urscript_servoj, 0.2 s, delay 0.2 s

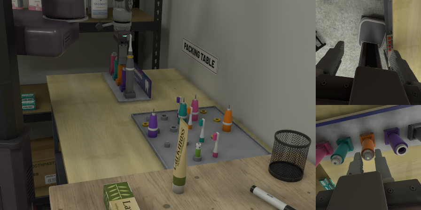R joints 19 32 45 84 1 19 50, 411 -309 116, 0 0 -100, -94 -35 0, 27. L joints -17 8 7 128 0 37 17, 335 103 326, 0 0 -100, 0 -100 0, 94. Torso joints 873. Base. Camera -1050 -503 549, 92 3 -39, 5 -100 5
servoj([0.3318, 0.5555, 0.7802, 1.4677, 0.0158, 0.3347, 0.8668]) # right
rq_move(181) # right
servoj([-0.3012, 0.1374, 0.1302, 2.2362, -0.0003, 0.6381, 0.3013]) # left
rq_move(0) # left
set_torso([0.873])
set_base([0.000, 0.000, 0.0000])

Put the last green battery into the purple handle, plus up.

servoj([0.3303, 0.5373, 0.7758, 1.4784, 0.0151, 0.3454, 0.8689]) # right
set_base([0.000, 0.000, 0.0003])
